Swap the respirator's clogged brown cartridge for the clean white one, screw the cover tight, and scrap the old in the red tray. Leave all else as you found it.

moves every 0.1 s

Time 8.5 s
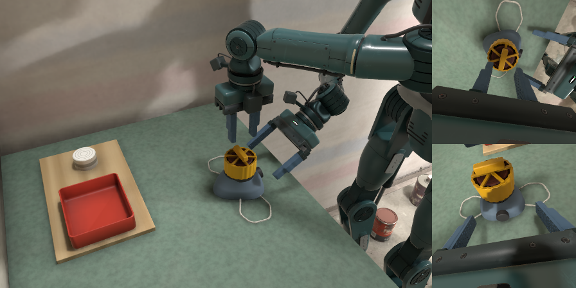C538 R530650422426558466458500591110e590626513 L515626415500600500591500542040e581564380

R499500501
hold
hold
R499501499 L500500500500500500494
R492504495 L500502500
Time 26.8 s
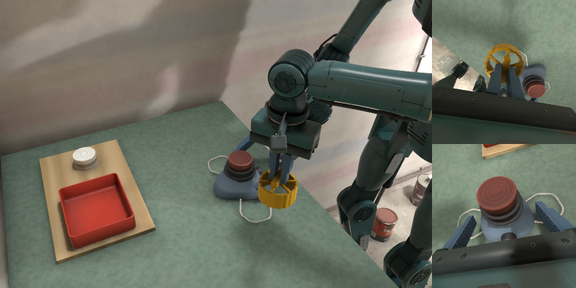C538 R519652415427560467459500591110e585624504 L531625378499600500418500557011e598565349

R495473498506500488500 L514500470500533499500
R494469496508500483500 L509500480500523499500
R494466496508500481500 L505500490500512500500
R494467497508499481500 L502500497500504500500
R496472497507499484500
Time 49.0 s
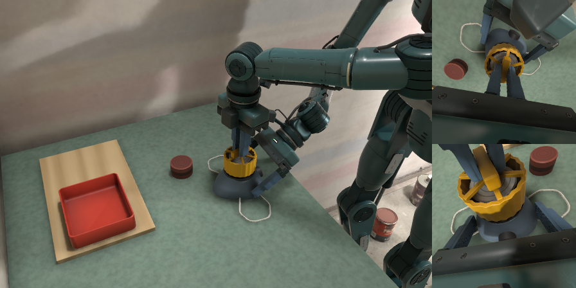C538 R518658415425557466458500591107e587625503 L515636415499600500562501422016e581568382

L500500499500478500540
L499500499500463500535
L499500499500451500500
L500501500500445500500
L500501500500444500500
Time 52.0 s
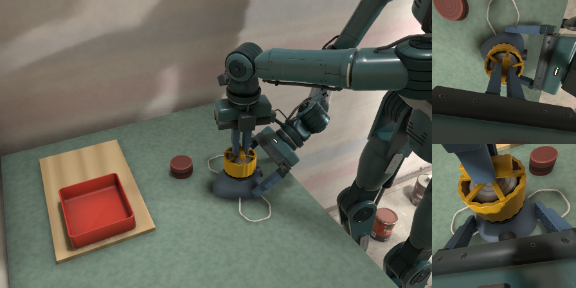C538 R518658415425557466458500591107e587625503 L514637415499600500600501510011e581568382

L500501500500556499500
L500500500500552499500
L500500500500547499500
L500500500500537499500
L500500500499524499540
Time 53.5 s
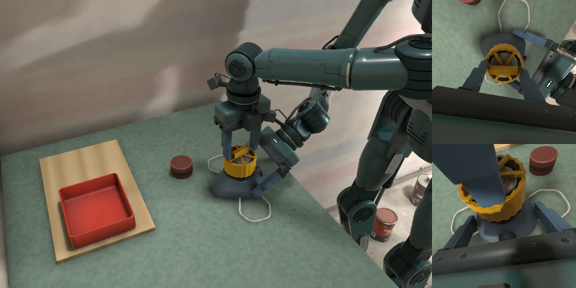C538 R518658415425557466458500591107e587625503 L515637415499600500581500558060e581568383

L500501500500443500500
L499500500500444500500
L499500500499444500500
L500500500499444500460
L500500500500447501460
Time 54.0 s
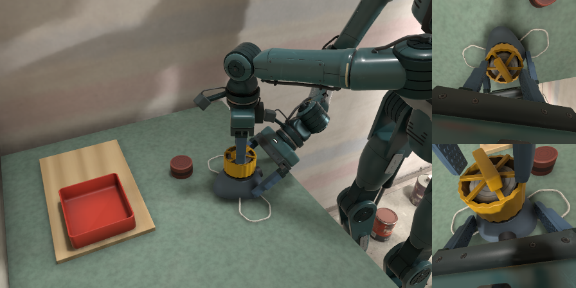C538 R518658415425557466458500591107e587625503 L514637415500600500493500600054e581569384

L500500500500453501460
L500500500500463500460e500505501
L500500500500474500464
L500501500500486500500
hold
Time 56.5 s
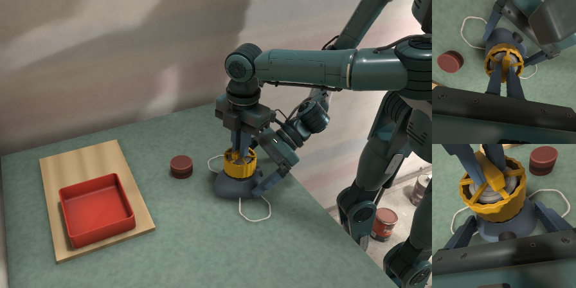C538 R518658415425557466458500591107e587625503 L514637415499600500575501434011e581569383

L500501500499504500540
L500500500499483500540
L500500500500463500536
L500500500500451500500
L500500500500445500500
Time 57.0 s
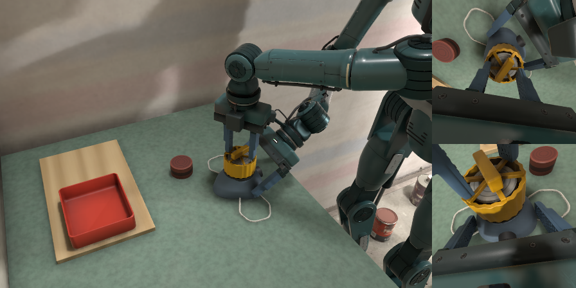C538 R518658415425557466458500591107e587625503 L515637415500600500592500461051e581569383

L500500500500444500500
L500500500500443501500
L500500500500443501500
L499500500500443500500
L499501500500443500500
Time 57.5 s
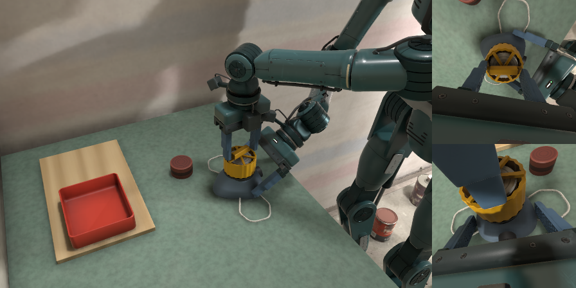C538 R518658415425557466458500591107e587625503 L515637415500600500587500549060e581569383

L500501500499443500500
L500500500499444501500
L500500500500444501500
L500500500500444501460
L500500499500447500460
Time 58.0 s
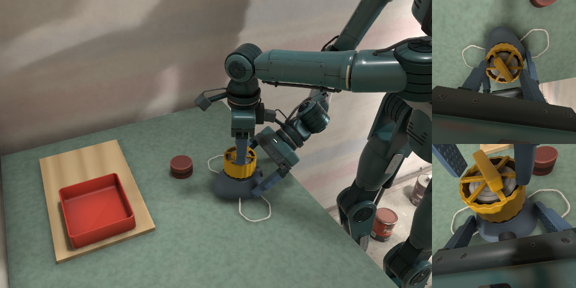C538 R518658415425557466458500591107e587625503 L515637415500600500493500600057e581570383

L500500500500453500460
L500500500500463500460
L500500500500475500461
L499500500500496500500
L499501500500516500500
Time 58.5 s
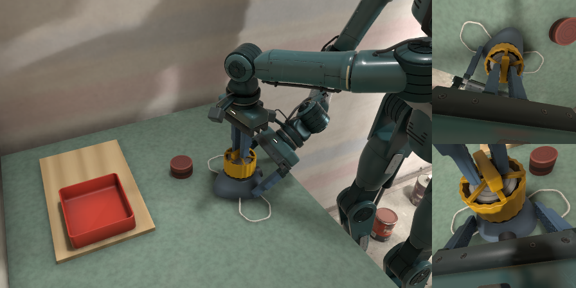C538 R518658415425557466458500591107e587625503 L514637415500600500443500582014e581570383

L500501500500535500500
L500501500500546500500
L500501500500551499500
L500501500500551499500
L500501500500552500500
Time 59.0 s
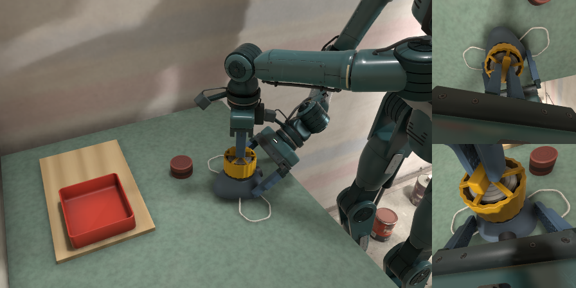C538 R518658415425557466458500591107e587625503 L515637415500600500517500599011e581569383

L500501500500551499500
L500501500500551499500
L500501500500552499500
L500501500500552499500
L500501500500552499500
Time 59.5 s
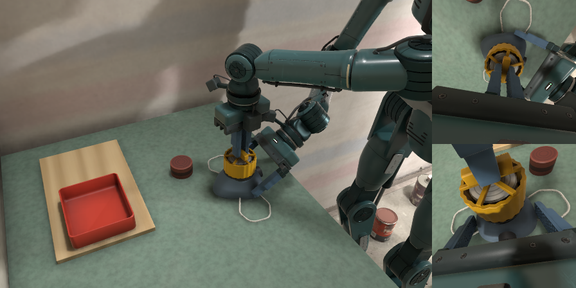C538 R518658415425557466458500591107e587625503 L514637415499600500589501545011e581569383

L500501500500552499500
L500501501500552499500
L500501501500551499500
L500501501500551499500
L500501500500548499500
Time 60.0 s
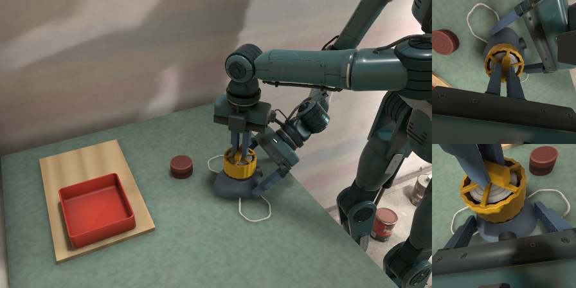C538 R518658415425557466458500591107e587625503 L514637415499600500590501456011e581568383

L500501500500543499500
L500501500500534499500
L500501500500525499500
L500501500500519499500
L500501500500516500500
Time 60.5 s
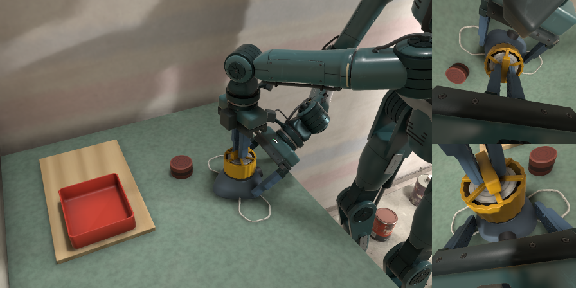C538 R518658415425557466459500591107e587625503 L514637415500600500554500416012e581568383

L500501500500515500500
L500501500500513500500
L500501500500509500500
hold
hold
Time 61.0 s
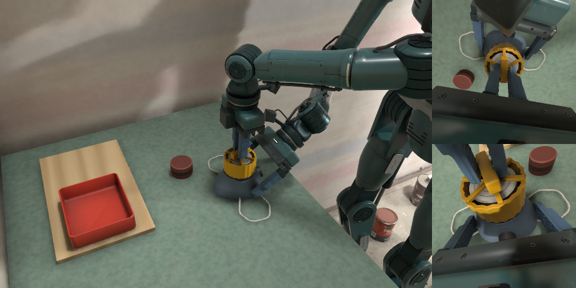C538 R518658415425557466459500591107e587625503 L514637415499600500541501409015e581568383

L500501500500502499525
hold
L500500500500502500500
hold
hold
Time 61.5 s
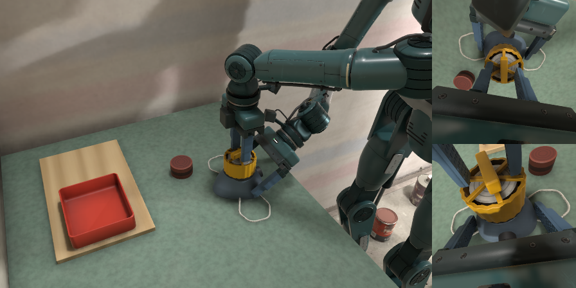C538 R518658415425557466459500591107e587625503 L515637415500600500539500408040e581568383

hold
R500502500500499500510 L500498500500500500510
L500489499
R500501500 L501477498500500500540
R504493502 L504468490500500500540
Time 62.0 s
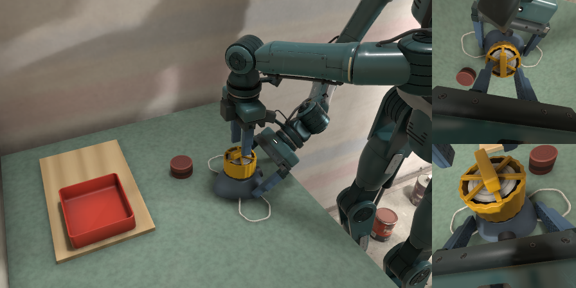C538 R519658415425557466459500591110e587625503 L515633415500600500539500408040e581566381

R509486504 L509465481500500500540
R515482507 L513463472500500500540
R520481510501500500476 L515463469500500499540
R522478515501500499500 L513469473500500499540
R517476522502501496500e502500518 L509477481500500499539
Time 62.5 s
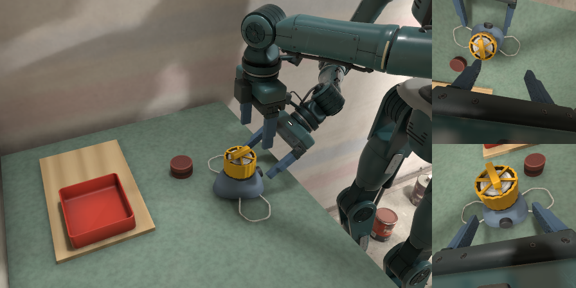C538 R528647421426558466458500591094e590627509 L521613401499600500539500408084e586556365

R501478530504503491500e490495516 L505488490
R484480537506504486500
R475481539507504483500
R472483539507503482500
R467485534507504481500
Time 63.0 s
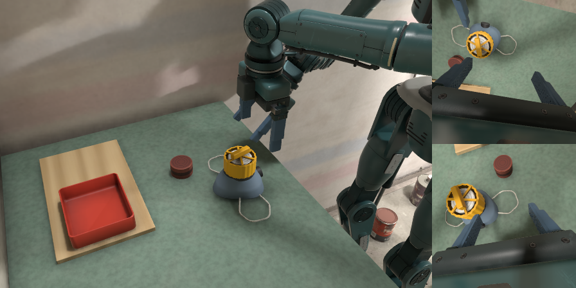C538 R519638440443579478463500593086e581622515 L522611399500600500539500408110e587554362

R463489526507504481500
R459495508504503487500
R456502491
R456509479
R459512472
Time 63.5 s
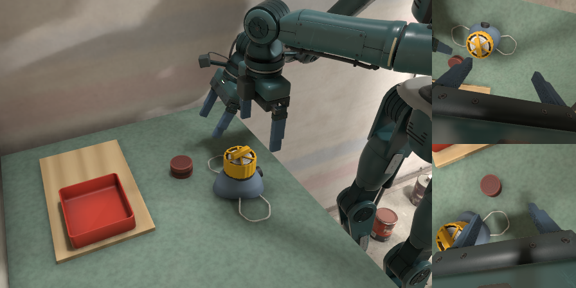C538 R497638439456588484467500594086e567612505 L522611399500600500539500408110e587554363

R461514470
R463513470500499501500
R469511475
R477508481
R488504490
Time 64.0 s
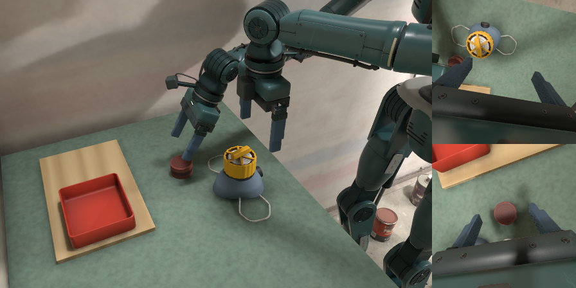C538 R481644427456588484466500594086e559601488 L522611399500600500539500408110e587554363

R496501496
hold
hold
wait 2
L499500499
hold
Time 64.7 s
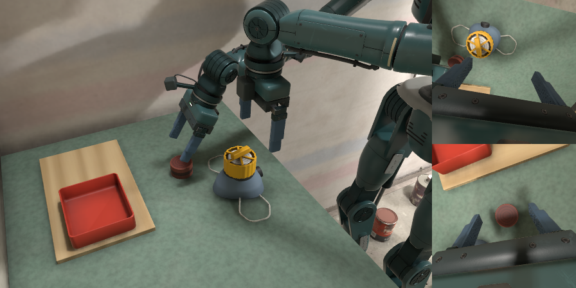C538 R480644426455588484466500594086e559600487 L521611399500600500539500408110e587554363

hold
hold
R500511501
R500522501
R501527500
R501523499500500500460
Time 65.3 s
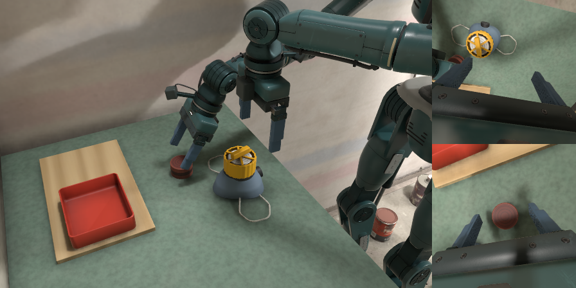C538 R480651426455588484466500594086e560601486 L521611399500600500539500408110e587554363

R501520500500500500460
R500516500500500500460
R500509500500500500463
R500503500
hold
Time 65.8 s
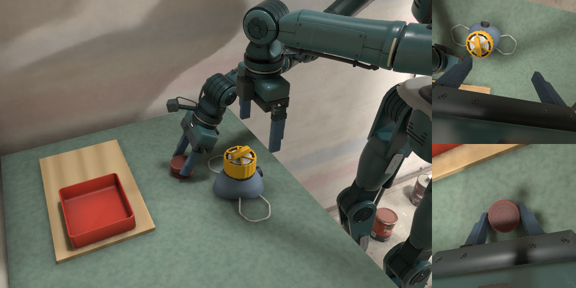C538 R480658426455588484466500594054e561601485 L521611399500600500539500408110e587554363

hold
hold
hold
R500489500
R500476500
R498461502
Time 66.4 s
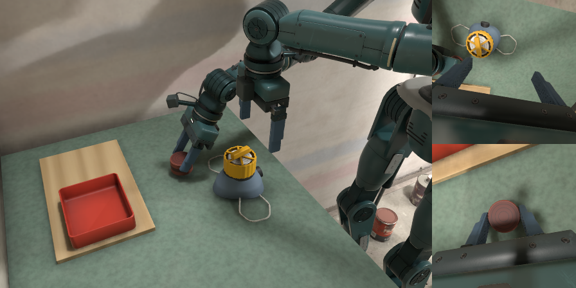C538 R481655426455588484466500594054e561601486 L521611399500600500539500408110e587554363

R496457506
R488463518500497500500e488492518
R481476529500494500500e487492524
R480488531500494500500e490493522
R485494523500495500500
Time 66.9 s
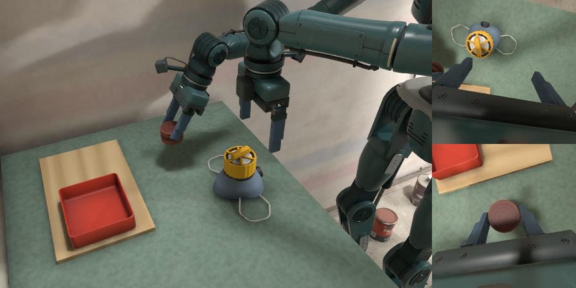C538 R475638435456588482461500592054e555598495 L521611399500600500539500408110e587554363

R492498512
hold
R500500501
hold
hold
B501500501
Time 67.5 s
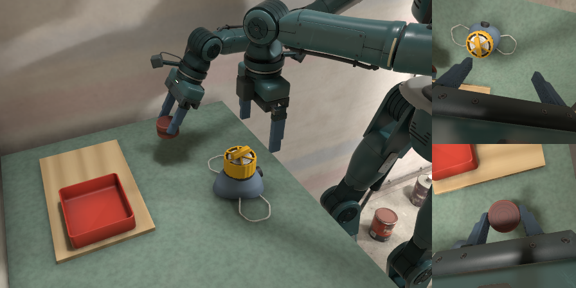C538 R472638440457588480458500591054e555597496 L521611399500600500539500408110e587554363

B509500505
B522501512
B537502520
R497503498500500500500 B549503527
B558503532
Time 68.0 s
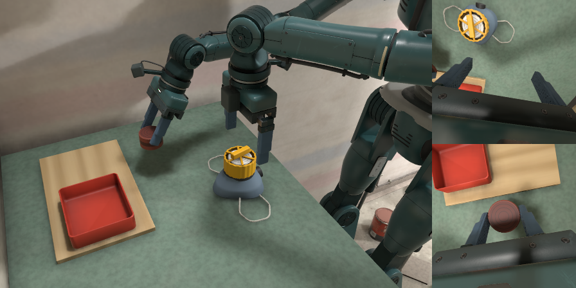C538 R461637425458588478453500589054e540597486 L512611387500600500544500410110e580554354

B561503534
R500500500 B559503534
B552503530
B542502524
B528501516
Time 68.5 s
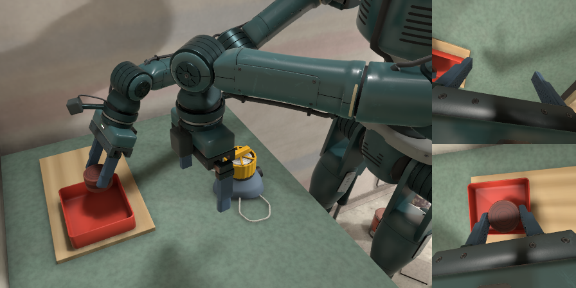C538 R439638392460588473444500583054e511597462 L494612360500600500553500415110e565554336

B512501507
hold
hold
hold
hold
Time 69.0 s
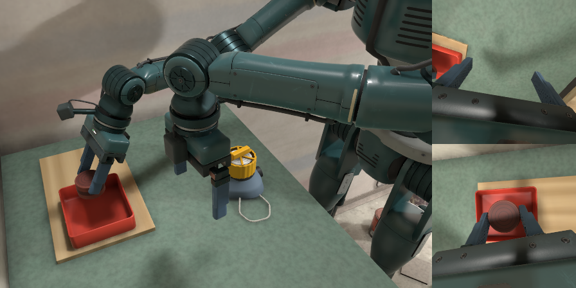C538 R438637389460588473443500582054e509597460 L493611358500600500554500416110e564554334

hold
hold
hold
hold
R501513500
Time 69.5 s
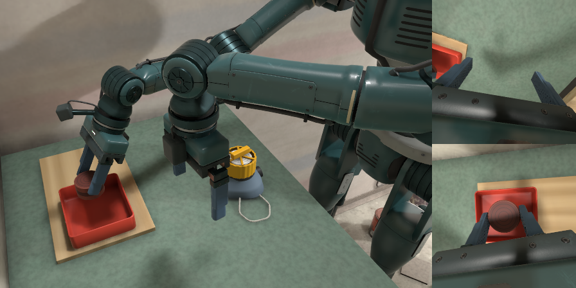C538 R437638389461588473443500582054e509597460 L493611358500600500554500416110e564554334

R503525500
R504532500
R503529500
R502524500
R501517500
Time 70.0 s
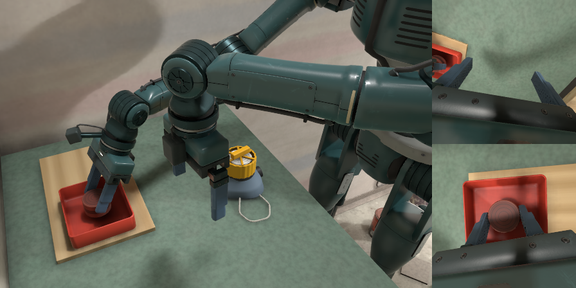C538 R439652389461588473443500582054e511601459 L493611358500600500554500416110e564554334

R500508500
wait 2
R500500500
hold
R500500500500500500516
hold
